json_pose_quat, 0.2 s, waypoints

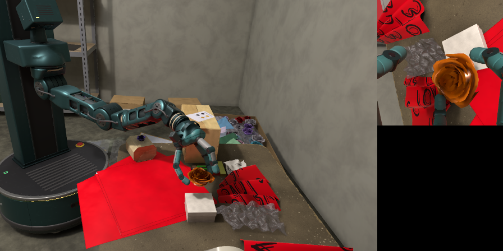R 867 33 604, 66 -14 -74, -72 16 -68, 93, tips 0 -58 152, 46 27 153, -47 27 153. Camera 1221 -540 1064, -54 73 -42, 78 62 8
{"arm": {"position": [0.867, 0.033, 0.604], "rotation": [0.232, -0.586, 0.724, -0.281], "gripper": 0.093, "thumb": [0.000, -0.058, 0.152], "index": [0.046, 0.027, 0.153], "middle": [-0.047, 0.027, 0.153]}}

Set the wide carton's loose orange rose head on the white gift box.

{"arm": {"position": [0.882, 0.009, 0.587], "rotation": [0.237, -0.602, 0.709, -0.281], "gripper": 0.092, "index": [0.045, 0.025, 0.153], "middle": [-0.045, 0.026, 0.153]}}
